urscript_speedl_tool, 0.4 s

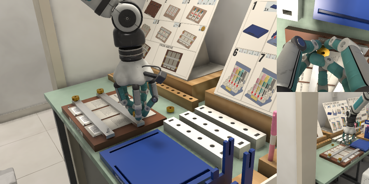R -32 331 647, 0 100 -1, -98 1 19, 17, tips 0 -18 146, 17 -5 148, -9 -11 122, -11 14 148, -18 -5 146. Base. Camera 392, -3 39 92, 100 9 0

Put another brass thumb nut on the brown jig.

speedl(in_tool([0.000, 0.001, 0.012, 0.00, 0.00, 0.00]), a=5)
rq_move(251)
set_thumb([0.000, 0.000, 0.000])
set_index([0.000, 0.000, 0.000])
set_middle([0.000, 0.000, 0.000])
set_ring([0.000, 0.000, 0.000])
set_little([0.000, 0.000, 0.000])
set_base([0.000, 0.000, 0.000])
